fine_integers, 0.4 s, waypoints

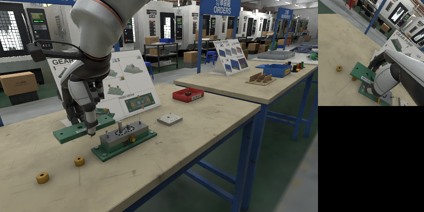R 644 389 115, 1 1 -100, 98 21 1, 52, tips 21 30 176, 34 103 178, 9 104 177, -15 60 80, -31 59 72. Camera 150 441 336, 80 -47 -36, -52 -86 -4
64371,38858,11476,19741,24342,205,5231,2135,3010,17617,3360,10340,17787,862,10401,17722,-1457,6017,7983,-3112,5903,7239

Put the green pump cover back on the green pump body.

66163,29873,11503,19757,24331,124,3787,2359,5325,17121,3254,9123,17569,858,9336,17420,-1482,6062,7948,-3027,5875,7309
